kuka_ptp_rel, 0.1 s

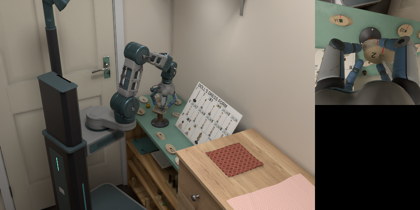R joints 73 -72 11 118 -13 49 -25, 447 -110 150, 3 15 -99, 82 56 11, 64, tips 0 -33 154, 50 0 157, 0 50 157, -28 0 153. Torso joints 558. Base. Camera -999 -1467 1300, 62 60 -50, 70 -71 0

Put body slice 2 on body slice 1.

PTP_REL {A1 0.12, A2 0.02, A3 1.18, A4 0.99, A5 -0.01, A6 -2.31, A7 -0.13}
GRIP(49.9)
